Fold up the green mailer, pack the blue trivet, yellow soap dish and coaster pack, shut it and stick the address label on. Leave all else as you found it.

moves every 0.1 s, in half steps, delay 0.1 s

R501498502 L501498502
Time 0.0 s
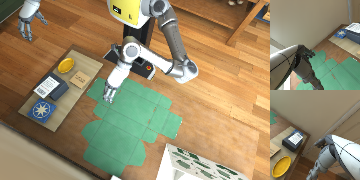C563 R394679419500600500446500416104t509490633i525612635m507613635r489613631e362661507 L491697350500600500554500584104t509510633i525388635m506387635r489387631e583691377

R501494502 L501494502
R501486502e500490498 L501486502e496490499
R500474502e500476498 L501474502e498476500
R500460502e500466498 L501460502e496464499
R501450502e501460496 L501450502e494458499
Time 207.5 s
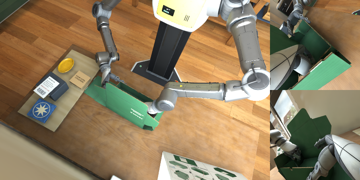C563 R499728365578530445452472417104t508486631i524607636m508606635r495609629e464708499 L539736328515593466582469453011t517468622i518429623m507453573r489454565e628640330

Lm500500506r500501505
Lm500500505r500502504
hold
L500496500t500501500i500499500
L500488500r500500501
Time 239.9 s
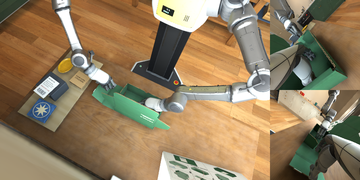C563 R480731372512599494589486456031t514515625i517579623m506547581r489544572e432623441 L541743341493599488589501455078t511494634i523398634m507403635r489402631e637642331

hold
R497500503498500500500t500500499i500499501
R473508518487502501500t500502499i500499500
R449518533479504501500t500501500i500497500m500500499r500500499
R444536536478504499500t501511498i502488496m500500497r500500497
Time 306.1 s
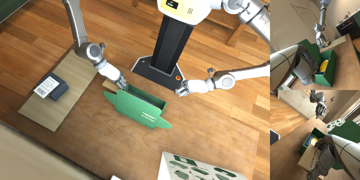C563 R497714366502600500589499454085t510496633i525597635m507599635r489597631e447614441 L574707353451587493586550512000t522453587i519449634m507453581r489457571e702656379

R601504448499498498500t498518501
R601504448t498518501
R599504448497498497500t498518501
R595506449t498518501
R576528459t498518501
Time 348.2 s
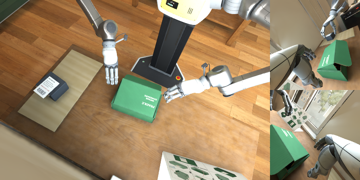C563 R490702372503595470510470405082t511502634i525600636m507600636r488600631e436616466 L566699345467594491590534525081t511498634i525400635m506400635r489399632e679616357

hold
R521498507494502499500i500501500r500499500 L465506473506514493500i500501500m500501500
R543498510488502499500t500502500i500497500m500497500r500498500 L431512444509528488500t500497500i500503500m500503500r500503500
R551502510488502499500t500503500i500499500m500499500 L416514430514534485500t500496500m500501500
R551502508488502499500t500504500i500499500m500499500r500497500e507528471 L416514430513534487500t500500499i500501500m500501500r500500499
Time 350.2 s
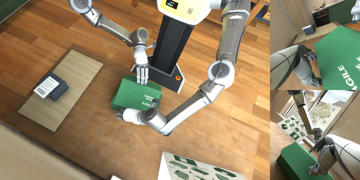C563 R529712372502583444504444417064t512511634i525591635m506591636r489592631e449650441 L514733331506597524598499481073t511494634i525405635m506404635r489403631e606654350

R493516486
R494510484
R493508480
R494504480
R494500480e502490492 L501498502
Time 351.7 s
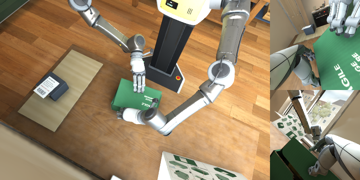C563 R525709361503583444504444417066t512509634i525591635m506591636r489592631e449643439 L514733331506597524598499481073t511494634i525405635m506404635r489403631e606654350

R497492487
R499494487
R500494492
hold
hold
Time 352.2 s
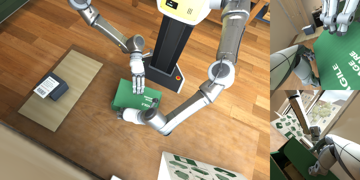C563 R523707358502583445504445417065t512510634i525591635m506591636r489592631e449641439 L514733331506597524598499481073t511494634i525405635m506404635r489403631e606654350

hold
R504512501508498500500
R505524503518498500500
R507530504524498502500e511478480 Li501499500
R507530504526498502500e514474477
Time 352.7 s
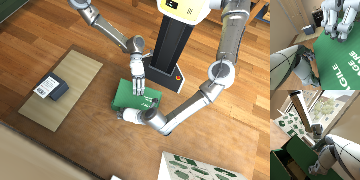C563 R524711358503589454505454411062t512513634i525591635m506591636r489592631e450639437 L514733331506597524598499481073t511494634i525405635m506404635r489403631e606654350

R505526503526500502500t500501500e516474475
R503524503524500502500e516476477
R504522507522500503500t500500499e516474477
R506518510520500503500i500497500
R506516510520500501500t500501500
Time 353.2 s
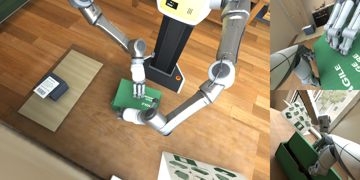C563 R525718360501597474505474404066t512510633i525593635m506592635r489592631e454632431 L514733331506597524598499481073t511494634i525404635m506404635r489403631e606654350

R505512514520500501500
R497510536520500503500
R492506558520498503500i501497500e492468506
R495512554520498501500t500501500e498472501
R503518538520500501500t500499500i500497501m500497500 L500492500
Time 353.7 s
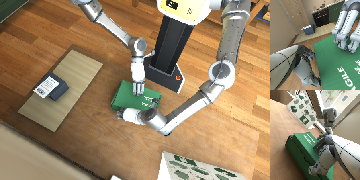C563 R525721369501599489506489401064t512512634i525592635m506593636r489592631e454627431 L514733331506597524598499481073t511493634i525404635m506404635r489403631e606654350

R508522518516500502500t500498500 L495464478
R506520508512500501500i499500500m500497499 L494434457500498500500
R503512503 L502412467498496501500i499500500
Ri500502500 L521408491495494505500t500501500m500499500
R501504504 L556422505491490510500
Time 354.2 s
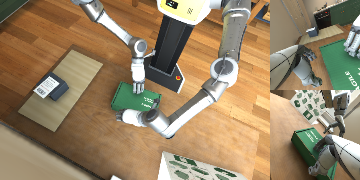C563 R525725373501600499506499400064t512510634i524590635m506591634r489592631e456625428 L514719325505597523599499483073t511493634i525404635m506404635r489403631e605648349

R501498502i501502500m501499501 L589444515488486516500t500502500i500499500r500499500
R502464500m500500501 L608456520487482521500m500499500
R498428500t500499500i500502500m500502501r500501500e501428506 L610460522487482521500t500502500m500499500r500498500
R479420501496498501500i500501500 L608466530487478520500i500499500m500499500
R456434502490498500500t500499500m500502500 L603472541487476520500t500502500i500498500m500499500r500498500
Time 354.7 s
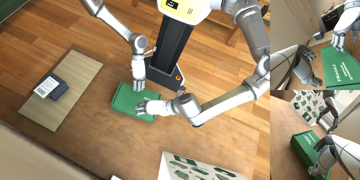C563 R524714373500600498506498400066t512510634i525593636m507592636r489593631e454615431 L540704329485598508599516499076t511495634i525403635m506403635r489402631e650630345

R428454499484498498500t499497500i500502500m500504500r500503500 L596480554489472518500m500498500
R410470497478496499500t500498500i500501500m500502500r500501500e440506588 L590484561492470517500
R402478499476496498500t499495500i500504500m500504500r500504500 L589486565492468517500t500502500i500499500m500498500r500499500
R402480499476496498500t500498500i500501500m500501500r500501500 L584488561492470517500i500499500r500499500
R404480497476496496500t499496500i500504500m500504500r500505500 L554492542496482509500t500501500
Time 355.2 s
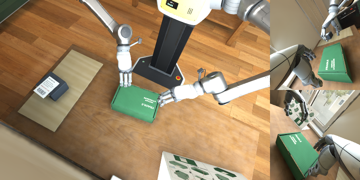C563 R505705371502598482509482402073t511506634i525595636m507595636r489596631e443614449 L561700341469595493592531522080t511497634i525401635m506400635r489400632e672618353

R410482499478496497500t499496500i500504500m500504500r500504500e463530594 L519498517501494502500
R440490500486498499500r500504500
R475498500
R498500500
L503498503
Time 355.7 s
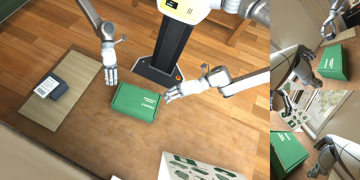C563 R489702370504595470511470405081t511502634i525600636m507600636r488600631e435620468 L566700344467594491590534527081t511498634i525401635m506400635r489400632e677613356

hold
hold
L499498504
hold
hold
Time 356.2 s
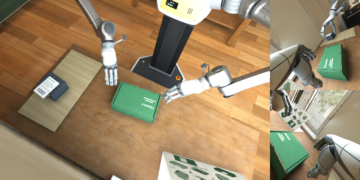C563 R490702370503595470511470405081t511502634i525600636m507600636r488600631e435620468 L566700345467594491590534527081t511498634i525401635m506400635r489400632e677613356

hold
Ri499501500m500499500
Rt499497500i497504500m499486497r500492500
Rt499493500i495508500m499462481r499465490
Rt498490499i493510499m499454460r500446464
Rt499491499i494508499m501465450r500454446
Ri497504499m500484465r502478455
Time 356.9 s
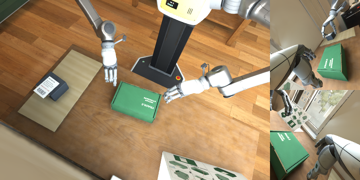C563 R490702370503595470511470405074t509495634i520608635m506563616r487565620e435620468 L566700345467594491590534526081t511498634i525401635m506400635r489400632e677613356

Ri499501500m501496485
Ri499500500m501499496r501499493
Rm501500498r500501496
R500496500493496496500t501504501i500497501
R497492497480490489500t500505502i500497501r500501498
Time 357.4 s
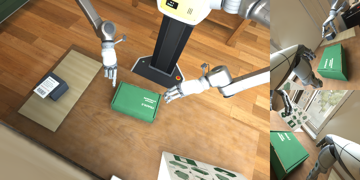C563 R490702370504595469511469406074t509490633i516612634m507547581r489543573e434621469 L566700345467594491590534527081t511498634i525401635m506400635r489400632e677613356

R493490496473486483500t500507502i500496502m500500497r500500497
R488490497469484482500t501503500i500498500m499500500r500500499
R491492496469484482500t501505500i500496500m500500501
R491496496473484485500t501506499i500495500r500500501
R493496496475486486500t501507499i500494500
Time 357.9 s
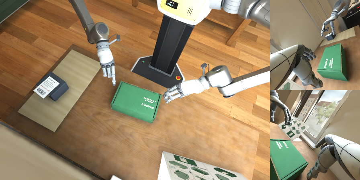C563 R489699367521584450517446418062t510498634i516606635m507547580r489544571e433651487 L566700345467594491590534527081t511498634i525401635m506400635r489400632e677613356

R491494496473486483500t502508500i500493500
R487494495471486483500t501503500
R482496496469486482500t501504500i500493500
R487494495468486480500t501505500
R490494491468484480500t502508500i500492500
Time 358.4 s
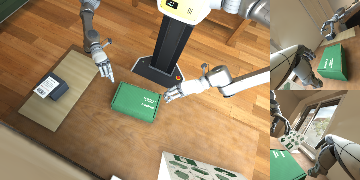C563 R487697365540565436518426436048t511507634i517595636m507547580r489543571e456696497 L566700345467594491590534526081t511498634i525401635m506400635r489400632e677613356

R492494490467484482500t502510500i500491500
R492494490467484482500t502510500i500490500
R494492492469486482500t500501500i500498500
R497492495480490487500t500502500i500497500m500500497r500500498
Rt500498500i500498500m499500500r500500501
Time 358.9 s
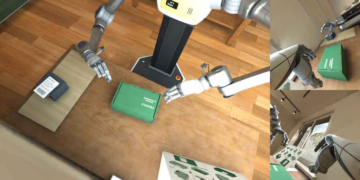C563 R485695363558539428512409461033t513517634i516585636m507547580r489543571e472710488 L566700344467594491590534526081t511498634i525401635m506400635r489400632e677613356

Rt500501500i500495500r500500501
Rt501503500i500497500m500500501r500500501
Rt500503500i500497500
Rt500504499i500496499m501500497r500500497
Rt500501500i499500500m500500501r500500499
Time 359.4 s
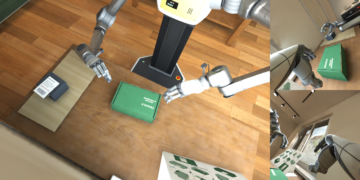C563 R485694362559537428512408462028t513519634i517581636m507547580r489543571e473710487 L566700345467594491590534526081t511498634i525401635m506400635r489400632e677613356

R502498500t500501500m500500501r500500501
Ri500502500
Rr500500501
hold
hold
B500499501
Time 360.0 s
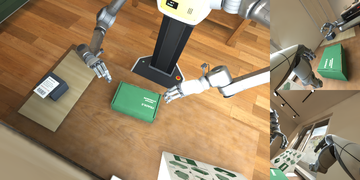C563 R485694362559537428512408462027t514521634i516581635m507547580r489543572e473710487 L566700345467594491590534527081t511498634i525401635m506400635r489400632e677613356

B499497502
B498492504
B497488507
B496483511
B495479513
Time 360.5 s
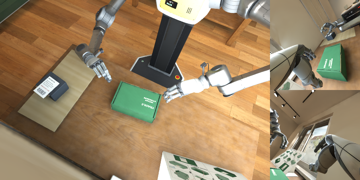C563 R485694363560537429512408462027t514521634i516581635m507547580r489543571e469710488 L566700347467594490590534528081t511498634i525401635m506400635r489400632e676613361

B494474515
B493470518
B492466521
B491462523
B490459525
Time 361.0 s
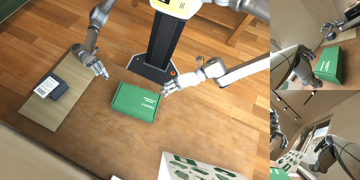C563 R481694366564537433514408463027t514521634i516581635m507547580r489543571e459710490 L563700354468594489588534533081t511498634i525401635m506400635r489400632e672613374

B489455528
B489451530
B488448532
B487445533
B487441535
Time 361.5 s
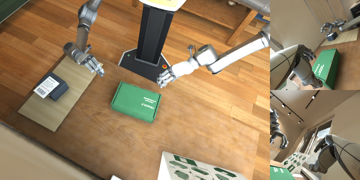C563 R474694372572537441519408465027t514521634i516581635m507547580r489543571e435710492 L556700370469594485584534543081t511498634i525401635m506400635r489400632e662613405

B487438537
B486436539
B485434541
B485432542
B485430542
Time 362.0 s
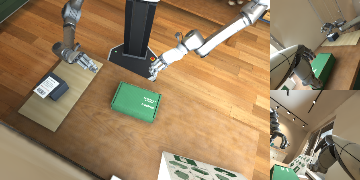C563 R464694377579537452523408468027t514521634i516581635m507547580r489543571e408710491 L546700387472594481577534555081t511498634i525401635m506400635r489400632e645613438

B484428543
B484427544
B484426545
B484425546
B484425546
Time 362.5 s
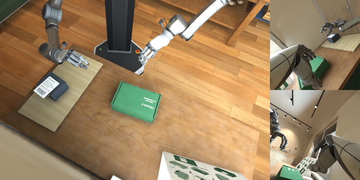C563 R453694382586537464528408472027t514521634i516581635m507547580r489543571e384710487 L533700404475594477568534565081t511498634i525401635m506400635r489400632e626613465

B484425545
B484424546
B484425546
B484425545
B484426545
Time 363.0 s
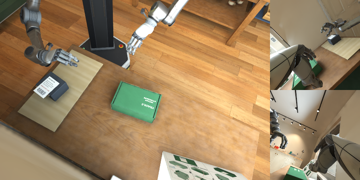C563 R439694385591537480533408477027t514521634i516581635m507547580r489543571e349710474 L513700421480594473554534577081t511498634i525401635m506400635r489400632e589613502

B484427545
B484429543
B484430542
B485432541
B486433541
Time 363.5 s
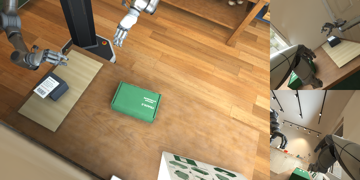C563 R426694386593537495536408483027t514521634i516581635m507547580r489543571e323710459 L493700433485594470541534584081t511498634i525401635m506400635r489400632e556613525

B486436539
B486439537
B487442535
B488444534
B488448532
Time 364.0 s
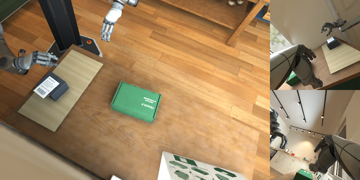C563 R415694385593537508538408488027t514521634i516581635m507547580r489543571e303710443 L475700441489594468529534589081t511498634i525401635m506400635r489400632e525613540

B489451530
R500498502 B490455527
B490459525
B491463523
B492466521
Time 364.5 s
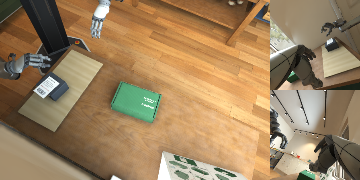C563 R407694382591537518539408492027t514521634i516581635m507547580r489543571e290710430 L461700445492594467520534592081t511498634i525401635m506400635r489400632e502613549

B493470518
B494475515
B495479513
B496483510
B497488507
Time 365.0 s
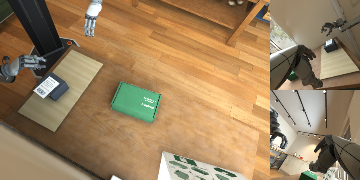C563 R402694381590537523539408494027t514521634i516581635m507547580r489543571e284710422 L452700446494594467514534593081t511498634i525401635m506400635r489400632e488613552

B498492505
hold
hold
hold
R471522483500506500500t500502500i499498500
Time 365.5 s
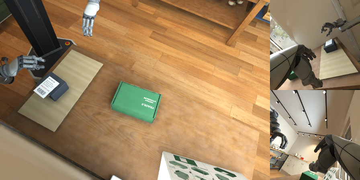C563 R401694381590537524539408495027t514521634i516581635m507547580r489543571e283710421 L451700447495594466513534593081t511498634i525401635m506400635r489400632e486613553

R443546464500512500500t500504500i500497500m500500499r500500499
R430558456500516500500t500501500i500500501m499500500r500500499
R433558455500516500500t500503500i500498500m500500501r500500501
R442558459498512500500t500501500m500500501r500500501
R453558464498510500500t500504499i500495499m500500498r500500498
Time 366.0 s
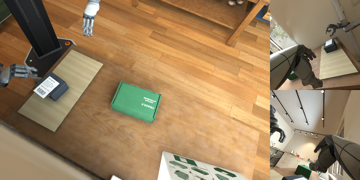C563 R387707370592537514539408490023t514524634i516579636m507547580r489543571e276713427 L451699447495594466513534593081t511498634i525401635m506400635r489400632e486613553

R470558470500508500500t500501500i500497500m500501500r500500499
R485558478t500501500m500501500
R494558482t500503500i500498500m500500499r500500499
R499554485t500501500m500500501r500500501
R500532492t500502500i500497500m500499500
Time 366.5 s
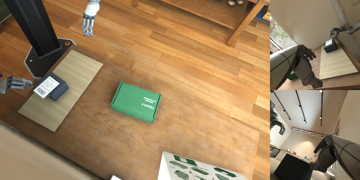C563 R382722364593537510537408489020t515526634i516576635m507547579r489543570e279714428 L451700447495594466513534593081t511498634i525401635m506400635r489400632e486613553

Rt500502500i500496500m500500498r500500499
Rt500499500i500501500m500500501r500500501
Rt500499500i500501500
Rm500500502
hold
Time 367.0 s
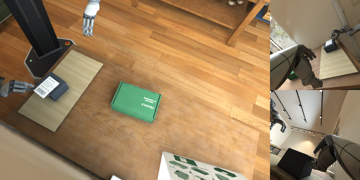C563 R382726363592537510538408489018t515527634i517575635m507547580r489543571e281714427 L451700447495594466513534593081t511498634i525401635m506400635r489400632e486613553

R507498496
R520498486
R529498480
R532498479
R532498479
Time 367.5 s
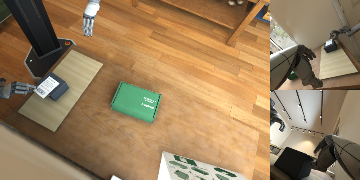C563 R386726359592537510538408489018t515527634i517575635m507547580r489543572e288712423 L451700447495594466513534593081t511498634i525401635m506400635r489400632e486613553

R532498479
R525498483
hold
R500496498
hold
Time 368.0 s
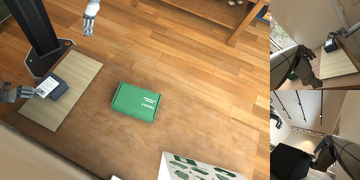C563 R393726355592537510538408489018t515527634i517575635m507547580r489543572e294710419 L451700447495594466513534593081t511498634i525401635m506400635r489400632e486613553

R498498501t500502500i499497500
Rt501504500i500496500
Ri500495500
Rt500503500i500495500
Rt500503500i500495500
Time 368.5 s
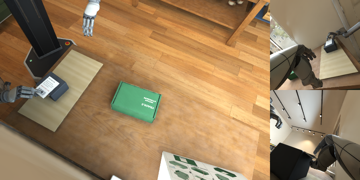C563 R393726355592537510538408489012t515530634i517571635m507547580r489543572e294710419 L451700447495594466513534593081t511498634i525401635m506400635r489400632e486613553

Ri500495500
Rt500503500i500495500
Rt500503500i500495500
Ri501495500
Rt501503501i501495500
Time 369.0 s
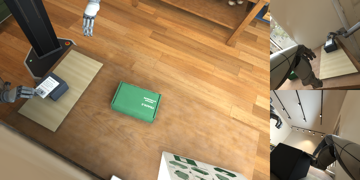C563 R392726355592537510538408489004t516534634i517563636m507547580r489543572e294710419 L451700447495594466513534593081t511498634i525401635m506400635r489400632e486613553

Rt501503501i501495500
Rt501504500i501495500
Rt501506500i500495500
Rt501506500i500499500
hold
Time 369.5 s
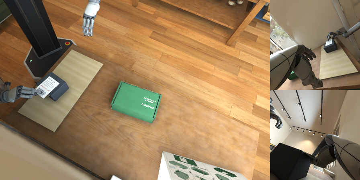C563 R392726355592537510538408489000t517540634i518558636m507547580r489543572e294710419 L451700447495594466513534593081t511498634i525401635m506400635r489400632e486613553

Rt501505500
Rt500505498i501492498r500500499
Rt501510496i502487496m500500497r500500497
Rt501514494i503482493
R500490502t501514495m500500496r500500497
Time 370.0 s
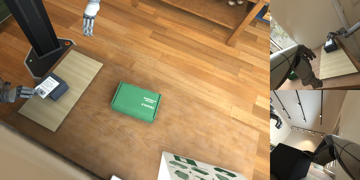C563 R392726355592537510538408489000t517543634i518557636m507547579r489543570e294710419 L451700447495594466513534593081t511498634i525401635m506400635r489400632e486613553

R499474504t501513495m500500497r500500497
R501460506496500501500t501514495i502484494m500500497r500500497
R502450509490498500500t501514495m500500497r500500497e492498498
R505444514482496496500t502514495m500500497r500501497
R508442516477496494500t501514495i502487495m500500497r500501497
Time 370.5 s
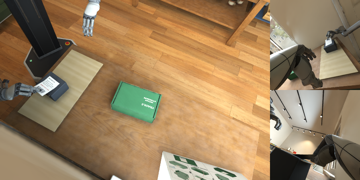C563 R393719356592538509538408492000t517542634i518553635m507547574r489543566e291710419 L451700447495594466513534593081t511498634i525401635m506400635r489400632e486613553

R510442517472496495500t501513496i502489496m500500497r500501497
R510442519470494495500t501513496m500500497r500501497
R509442521468492494500t501513496m500501497
R511442523468490494500t502513495r500501499
R513442524468490494500
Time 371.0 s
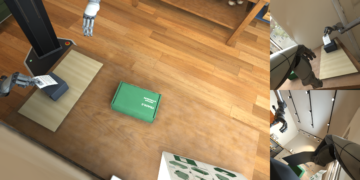C563 R396702361593535504534408521000t517542634i518554635m507548569r489545561e289707416 L451700447495594466513534593081t511498634i525401635m506400635r489400632e486613553

R513442522468488494500
R510454517474490496500
R504476509
hold
Rt502514495m500501499r500501499
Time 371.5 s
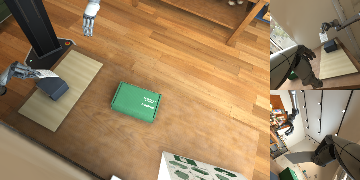C563 R399692364594533503529414541000t517542634i518554635m507548568r489546561e289704412 L451700447495594466513534593081t511498634i525401635m506400635r489400632e486613553

hold
hold
hold
B500501499
B501505497
